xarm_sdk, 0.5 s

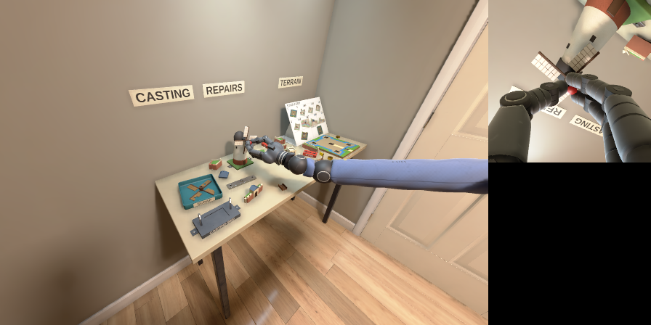R 884 -56 163, 76 65 0, -57 67 -48, 0, tips 0 -14 176, 15 4 175, -15 13 178. Base. Head -1 31. Camera 145 -7 508, 85 -1 -53, -1 -100 0
arm.set_servo_cartesian([883.8, -55.8, 163.3, -89.6, 61.6, -49.3])
arm.set_gripper_position(0)
arm.move_thumb(0.0, -13.7, 175.8)
arm.move_index(15.2, 3.5, 175.3)
arm.move_middle(-15.2, 13.0, 177.8)
base.move(0.0, 0.0, 0.0)
head.move(-0.8, 31.5)

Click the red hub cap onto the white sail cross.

arm.set_servo_cartesian([888.1, -55.7, 164.4, -89.6, 61.6, -49.3])
arm.move_thumb(0.0, -11.1, 175.2)
arm.move_index(15.2, 6.0, 176.3)
arm.move_middle(-15.2, 6.0, 175.8)
base.move(-0.1, 0.0, 0.0)
